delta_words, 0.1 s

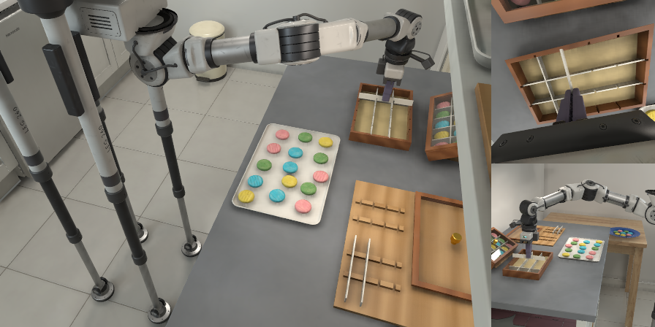R 409 690 1000, 0 100 0, -30 0 -96, 2. Base. Camera 758, -1 69 72, 100 2 0

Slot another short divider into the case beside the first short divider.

R right 2 down 8 away 4 tipaway 0 close 2 B500500500
